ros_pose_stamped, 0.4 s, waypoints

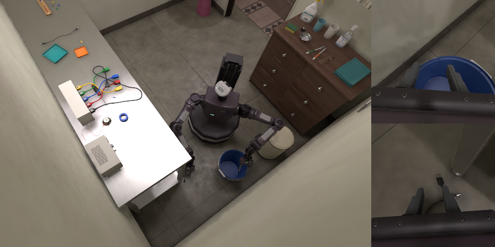R 633 -128 71, 64 6 -77, 10 -100 0, 35. L 536 330 351, 65 0 -76, 0 -100 0, 52. Base. Camera 1175 -167 2400, -42 -4 -91, -23 97 6
right_pose: {position: {x: 0.6334, y: -0.1276, z: 0.0712}, orientation: {x: -0.939, y: -0.045, z: -0.339, w: 0.016}}
right_gripper: {position: 0.0347}
left_pose: {position: {x: 0.5365, y: 0.3304, z: 0.3512}, orientation: {x: 0.939, y: 0.001, z: 0.344, w: 0.000}}
left_gripper: {position: 0.0522}
base: {forward: 0.0000, left: 0.0000, turn_left: 0.000}

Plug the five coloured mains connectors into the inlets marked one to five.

right_pose: {position: {x: 0.6524, y: -0.1456, z: 0.0552}, orientation: {x: -0.937, y: -0.064, z: -0.342, w: 0.022}}
left_pose: {position: {x: 0.5364, y: 0.3305, z: 0.3511}, orientation: {x: 0.939, y: 0.001, z: 0.344, w: 0.000}}
